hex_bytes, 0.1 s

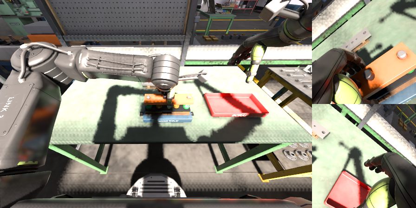R 296 194 337, 0 100 -1, 0 1 100, 96, tips 15 -12 123, 21 106 124, 4 106 125, -13 107 122, -28 104 102. L 56 329 328, 7 100 0, -5 1 -100, 67, tips 15 -6 124, 21 -87 125, 4 -89 125, -12 -89 122, -28 -89 109. Base. Head 0 48. Camera 449, 0 74 67, 100 0 0

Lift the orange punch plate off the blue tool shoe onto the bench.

80080080080080080000080080080080080080080080080080080080080080080080080080080080080067B80080080080081180080080E80080080E800800800800800800800800800
